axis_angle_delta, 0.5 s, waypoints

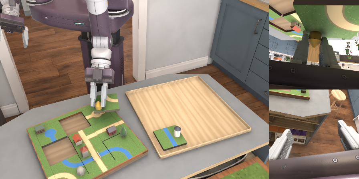R 288 -178 210, 70 51 -50, 71 -56 43, 94. L 421 281 117, 65 19 -74, -28 96 0, 25. Base. Camera 993 633 688, -74 -28 -61, -35 94 0

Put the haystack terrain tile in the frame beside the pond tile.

right position: 0.0 0.0 0.0; rotation: -0.39 -0.92 -0.07 0.1
left position: 3.1 -6.8 0.0; rotation: -0.01 0.01 -1.00 33.8; gripper: 0.0
base: 0.0 0.0 0.0
